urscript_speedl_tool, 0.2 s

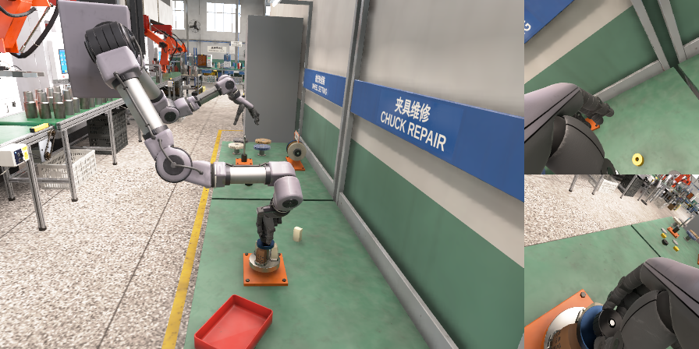R 37 559 957, 1 100 0, -39 1 92, 26, tips 15 27 124, 22 68 125, 5 67 125, -12 43 56, -28 40 51. L -67 335 1717, 0 100 0, -95 0 -31, 96, tips 15 12 123, 26 -105 124, 5 -106 125, -16 -106 122, -40 -102 103. Base. Camera 685, 2 34 94, 100 -4 0

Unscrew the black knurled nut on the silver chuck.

speedl(in_tool([-0.001, 0.004, 0.000, -0.01, -0.02, -2.21]), a=5) # right
rq_move(226) # right
set_thumb([0.000, -0.015, 0.005]) # right
set_index([0.000, 0.006, 0.000]) # right
set_middle([0.000, 0.007, 0.005]) # right
set_ring([0.000, 0.000, 0.000]) # right
set_little([0.000, 0.000, 0.000]) # right
speedl(in_tool([0.000, 0.000, 0.000, 0.00, 0.00, 0.00]), a=5) # left
rq_move(0) # left
set_thumb([0.000, 0.000, 0.000]) # left
set_index([0.000, 0.000, 0.000]) # left
set_middle([0.000, 0.000, 0.000]) # left
set_ring([0.000, 0.000, 0.000]) # left
set_little([0.000, 0.000, 0.000]) # left
set_base([0.000, 0.000, 0.00])
